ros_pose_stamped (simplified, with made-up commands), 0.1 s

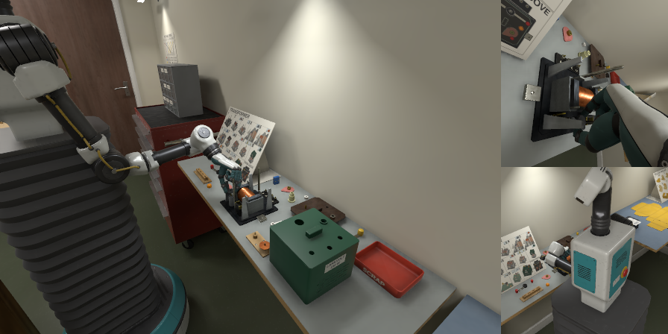R 432 -357 875, -29 -31 -90, 72 -70 1, 11, tips 16 28 124, 15 64 125, 7 45 63, -10 43 56, -22 42 51. Base. Camera 14 -970 1333, 58 69 -44, 76 -65 -3
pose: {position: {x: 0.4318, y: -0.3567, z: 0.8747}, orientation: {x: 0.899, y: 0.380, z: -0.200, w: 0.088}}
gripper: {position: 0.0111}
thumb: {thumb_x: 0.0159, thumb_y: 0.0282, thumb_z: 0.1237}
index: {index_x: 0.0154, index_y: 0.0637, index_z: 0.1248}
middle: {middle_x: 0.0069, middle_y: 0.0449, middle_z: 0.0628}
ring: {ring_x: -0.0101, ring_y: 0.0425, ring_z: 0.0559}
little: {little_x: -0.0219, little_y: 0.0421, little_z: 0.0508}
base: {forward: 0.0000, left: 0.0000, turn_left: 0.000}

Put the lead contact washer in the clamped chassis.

pose: {position: {x: 0.4314, y: -0.3578, z: 0.8680}, orientation: {x: 0.899, y: 0.381, z: -0.199, w: 0.086}}
gripper: {position: 0.0000}
thumb: {thumb_x: 0.0171, thumb_y: 0.0391, thumb_z: 0.1207}
index: {index_x: 0.0171, index_y: 0.0525, index_z: 0.1214}
middle: {middle_x: 0.0069, middle_y: 0.0450, middle_z: 0.0628}
ring: {ring_x: -0.0106, ring_y: 0.0421, ring_z: 0.0564}
little: {little_x: -0.0216, little_y: 0.0422, little_z: 0.0512}
